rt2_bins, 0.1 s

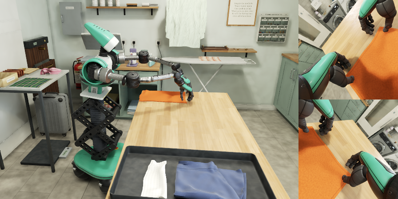R 725 -84 171, -6 -4 -100, 93 35 -7, 32, tips 15 23 124, 21 70 126, 4 70 126, -13 71 122, -27 73 109. L 716 99 170, -7 3 -100, -94 34 8, 32, tips 15 -23 125, 21 -70 126, 4 -70 126, -13 -71 121, -28 -73 109. Base. Camera 672 -1921 879, -12 92 -37, 99 13 0

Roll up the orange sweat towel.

0 128 128 127 128 128 128 170 128 128 128 128 128 128 128 128 128 128 128 128 128 128 128 128 128 126 128 128 128 168 128 128 128 128 128 128 128 128 128 128 128 128 128 128 128 128 128 128
